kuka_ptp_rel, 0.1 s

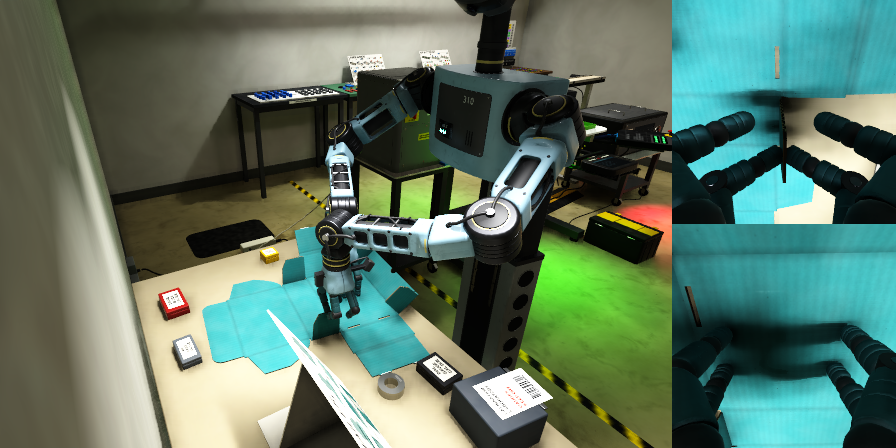R joints 55 22 -91 88 57 -75 -20, 402 -44 17, 0 0 -100, -2 100 0, 88, tips 18 -50 131, 19 54 131, -19 47 132, -19 -55 131. L joints 56 29 -77 81 61 -81 -38, 491 128 64, 0 0 -100, -2 100 0, 41, tips 19 29 113, 19 -28 112, -19 -7 120, -19 8 120. Torso joints 843. Base. Camera 773 840 689, -33 -83 -46, -93 37 -1

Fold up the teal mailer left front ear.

R: GRIP(93.2)
L: PTP_REL {A1 -0.04, A2 0.19, A3 0.01, A4 0.26, A5 0.00, A6 -0.02, A7 0.06}
L: GRIP(40.8)
